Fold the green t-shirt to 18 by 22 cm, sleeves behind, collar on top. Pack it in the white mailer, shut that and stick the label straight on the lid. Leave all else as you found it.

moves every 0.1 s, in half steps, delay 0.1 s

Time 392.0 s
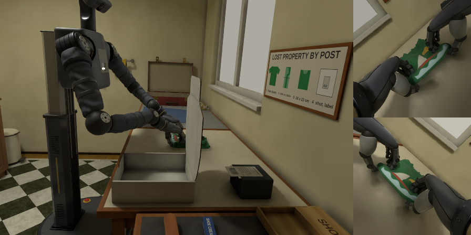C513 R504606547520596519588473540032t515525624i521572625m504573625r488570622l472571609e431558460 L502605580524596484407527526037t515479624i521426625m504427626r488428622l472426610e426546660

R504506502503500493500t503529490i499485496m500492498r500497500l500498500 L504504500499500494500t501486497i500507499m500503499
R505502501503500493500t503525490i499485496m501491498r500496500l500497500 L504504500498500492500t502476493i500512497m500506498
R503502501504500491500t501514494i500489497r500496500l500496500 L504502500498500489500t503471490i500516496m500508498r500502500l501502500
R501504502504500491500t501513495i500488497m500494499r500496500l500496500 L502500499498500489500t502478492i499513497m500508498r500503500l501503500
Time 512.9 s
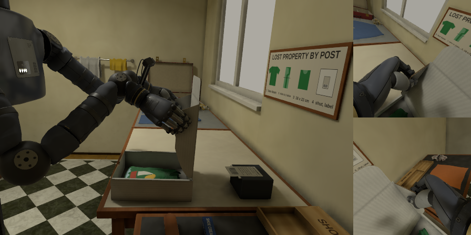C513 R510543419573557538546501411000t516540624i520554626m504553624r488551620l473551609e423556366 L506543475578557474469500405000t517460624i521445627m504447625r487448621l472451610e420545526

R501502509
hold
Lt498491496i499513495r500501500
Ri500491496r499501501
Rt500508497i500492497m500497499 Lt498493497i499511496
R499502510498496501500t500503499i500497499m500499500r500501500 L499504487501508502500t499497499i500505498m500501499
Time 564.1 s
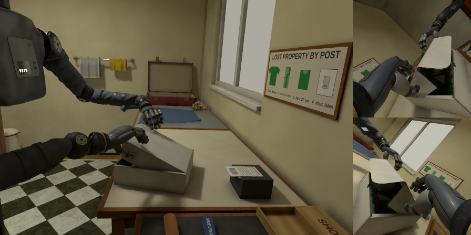C513 R469573440549571551542430557046t515516624i521577625m504577625r487578622l472579610e394556333 L477572493535576445482563576041t516481625i521425626m504425626r488424622l473422609e383545552

L500500500502500499500
R500498500500500500500
hold
R500500500
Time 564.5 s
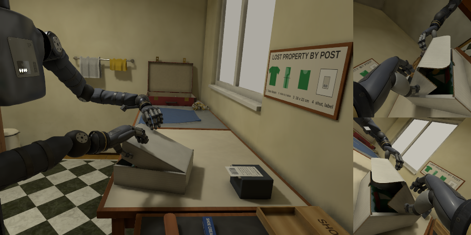C513 R469573439548572550542431559046t515516624i521577625m504577625r487578622l472579610e395555332 L477572493535577446482562577041t516481625i521425626m504425626r488424622l473422609e383544552

hold
R502496499 L498496501498498501500t499508500i500492500m500493500r500493500l500493500
R503490498499502503500 L499488503499496503500t499516500i500484500m500485500r500485500l500488500
R504480495499506505500 L499480505501492506500t500517500i500483500m500484500r500484500l500487498
R506472494498508508500e521486492 L498472508501488509500r500489499
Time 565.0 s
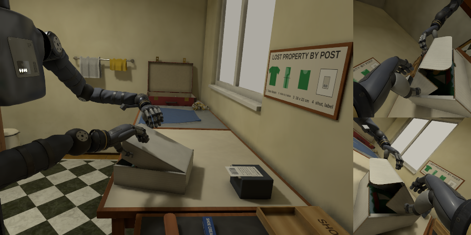C513 R469571439548573549545432558046t515516624i521577625m504577625r487578622l472579610e397555331 L477570494535578447478561576069t515495625i521411626m504411626r488411622l472409609e382543554

R510468494497510511500 L495466510502484511500l500496498
R514468496497510511500 L494464509503480512500l499495498
R516474500498510513500 L493468504501478513500
R521486504498512513500 L491474501501478513500
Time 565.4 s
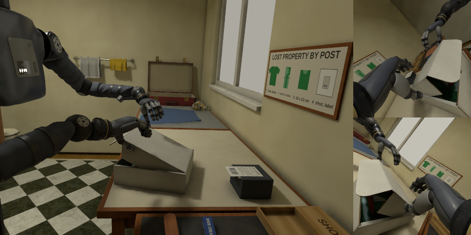C513 R471565438546577544553436556046t515516624i521577625m504577625r487578622l472579610e401552330 L476564496535581453464558573078t515500625i521406626m504407626r488406621l473409608e379537559

R525494506497512511500 L489480497501478513500
R528498509496512512500 L487482494501478513500e491444531
R532498514496512512500 L484482489502478515500
R534498517497512511500 L483484487502478515500
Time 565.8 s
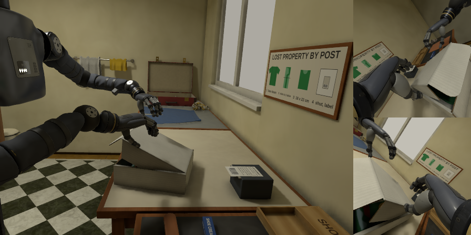C513 R477564439542582539564443552046t515516624i521577625m504577625r487578622l472579610e407552335 L474559495533585460447552566078t515500625i521406626m504407626r488406621l473408608e376527565

R537498519497510511500 L480486486501478513500
R540498520497510511500 L478486483501478513500
R539498523497510511500 L477486481499480514500
R542498524497512511500 L479488480499480514500
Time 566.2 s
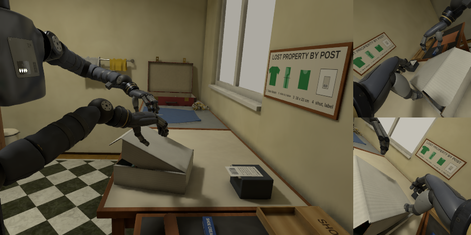C513 R485564443537586534572450548046t515516624i521577625m504577625r487578622l472579610e415553343 L469556492530589466432545557078t515500625i521406626m504407626r488406621l473408608e376514570

R542498524497512511500e537492543 L481492481502478515500
R544498523497510511500 L484494482501478513500
R546500522497510511500 L486496480500480512500
R545502520497510511500 L488500479502482511500
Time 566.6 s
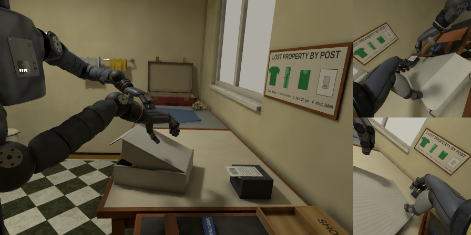C513 R495564448532590529580458542046t515516624i521577625m504577625r487578622l472579610e423552353 L465555488526592471419537546078t515500625i521406626m504407626r488406621l473408608e375517569

R546504522497510511500 L490500476503482512500
R551508523497510511500 L490502471501482513500
R555514525498512508500 L490504468502482511500
R557520524498512508500 L492508467502484511500
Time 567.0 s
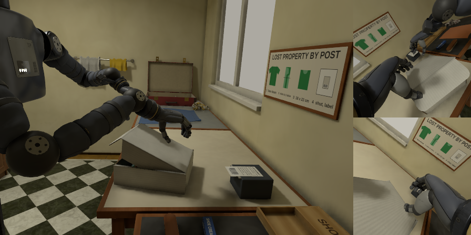C513 R505566453526593525587466537046t515516624i521577625m504577625r487578622l472579610e430549363 L462555483521595475411529534078t515500625i521406626m504407626r488406621l473408608e378527565

R554524524496510509500 L492508467502484511500
R551526523496508509500 L493508469501486509500
R546530522498508508500 L495512473501488509500
R537532519500508507500 L498514478501490506500
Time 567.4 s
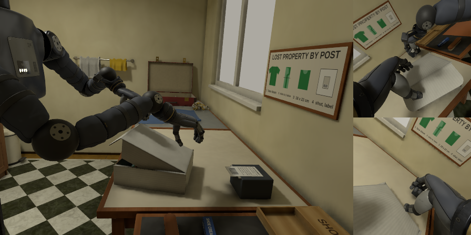C513 R517572458521596521591473531046t515516624i521577625m504577625r487578622l472579610e436546375 L460557476517596478405522524078t515500625i521406626m504407626r488406621l473408608e384538557

R528534516500508507500 L499522482501492506500
R521534511499506505500 L501532490500494504500
R513532506498504504500 L503536493499496503500
R508526505499504503500 L502530496501496502500
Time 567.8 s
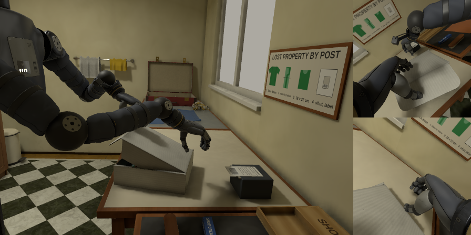C513 R522579461517597519594478526046t515516624i521577625m504577625r487578622l472579610e438543384 L460563473514597479403518518078t515500625i521406626m504407626r488406621l473408608e386544551

R504518502 L502520499
L502510499500500500500
hold
hold
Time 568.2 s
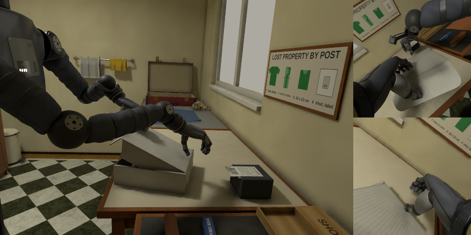C513 R523582462516597519595479525046t515516624i521577625m504577625r487578622l472579610e438543387 L461567473514597480403517517078t515500625i521406626m504407626r488406621l473408608e385546550

hold
R500502500
R500504500
R500506500
R499506498
R499508498
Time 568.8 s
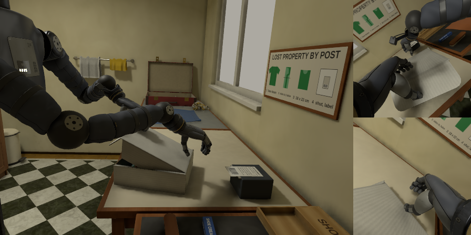C513 R523583462516597519595479525046t515516624i521577625m504577625r487578622l472579610e437543387 L461567473514597480403517517078t515500625i521406626m504407626r488406621l473408608e385546550

R502508499
R500506500
R500504500499500498500
R500506500e502498496
